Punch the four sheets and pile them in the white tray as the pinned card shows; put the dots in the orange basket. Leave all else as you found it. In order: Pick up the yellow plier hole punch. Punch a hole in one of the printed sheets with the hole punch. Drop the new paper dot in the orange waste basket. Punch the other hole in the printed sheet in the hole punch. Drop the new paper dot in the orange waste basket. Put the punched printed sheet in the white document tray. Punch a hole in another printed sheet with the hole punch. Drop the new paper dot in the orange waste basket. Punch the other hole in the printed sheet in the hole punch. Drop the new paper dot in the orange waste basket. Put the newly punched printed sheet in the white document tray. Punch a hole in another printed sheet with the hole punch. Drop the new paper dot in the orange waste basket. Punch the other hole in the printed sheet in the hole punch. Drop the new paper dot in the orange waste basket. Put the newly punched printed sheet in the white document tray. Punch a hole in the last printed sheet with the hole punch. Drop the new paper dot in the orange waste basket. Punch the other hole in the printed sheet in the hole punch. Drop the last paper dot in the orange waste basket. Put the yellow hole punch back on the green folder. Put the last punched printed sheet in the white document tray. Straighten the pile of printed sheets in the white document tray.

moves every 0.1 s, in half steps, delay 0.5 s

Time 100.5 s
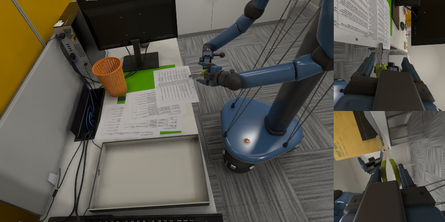C550 R537673462480501402503600500051e603614507 L526661450444529578511410541076e631611393

L461506524506482500500
L461502524504484501500
L461500524501484502500
L476500518502488501500
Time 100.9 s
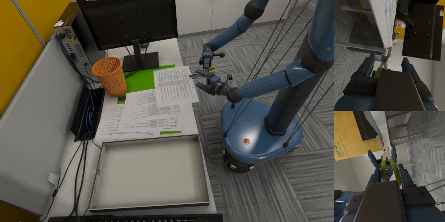C550 R537673462480501402503600500051e603614507 L522669449432507573498400508076e623613393

L492500506
L498498499500500500500
L501498498
hold
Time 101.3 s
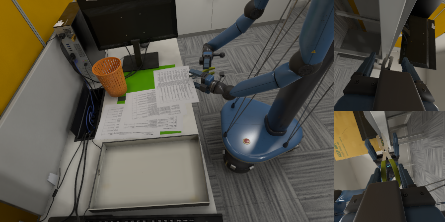C550 R537673462480501402503600500051e603614507 L514671454423502564499400501076e613615393

hold
hold
hold
L501498498
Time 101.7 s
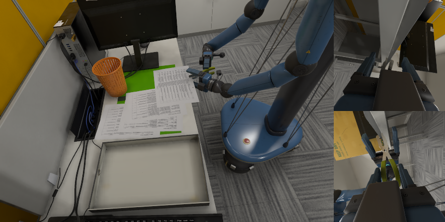C550 R537673462480501402503600500051e603614507 L511671456421502561499400501076e610615393

hold
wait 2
R500500500500500500492
hold
hold
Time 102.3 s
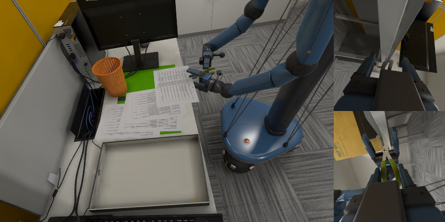C550 R537673462480501402503600500051e603614507 L511670455421502561498400501076e610615393

hold
R500498500500500500492
hold
R500500500500500500492
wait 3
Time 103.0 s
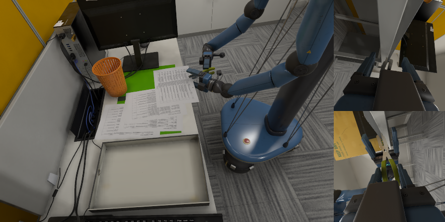C550 R537673462480501402503600500047e603614507 L511670455421502561498400501076e611615393

hold
R500498500500500500512 L512500493498504499500
L524498484498510499500
L529498482498512499500
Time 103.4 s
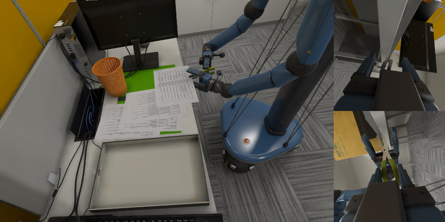C550 R537673462480501402503600500047e603614507 L511670455421502561498400501076e611615393

L529498482499510498500
L529498482499510498500
L529498482498512499500
L527498481498512499500
